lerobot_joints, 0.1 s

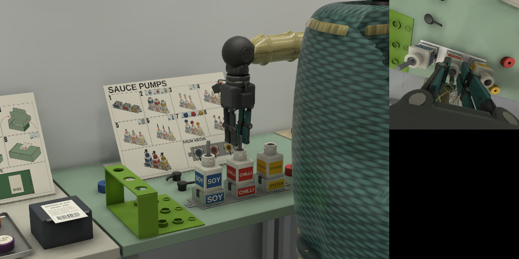R joints 92 34 89 125 91 89 -89, 552 -3 164, 1 0 -100, 1 -100 0, 23. Torso joints 661. Camera -858 918 660, 84 -47 -27, -49 -87 -1
{"j1.pos": 91.8, "j2.pos": 34.1, "j3.pos": 89.0, "j4.pos": 125.1, "j5.pos": 90.5, "j6.pos": 89.3, "j7.pos": -89.5, "grip.pos": 21, "t1.pos": 660.8}

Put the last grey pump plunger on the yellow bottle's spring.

{"j1.pos": 91.8, "j2.pos": 34.1, "j3.pos": 89.1, "j4.pos": 125.0, "j5.pos": 90.7, "j6.pos": 89.3, "j7.pos": -89.5, "grip.pos": 21, "t1.pos": 660.7}
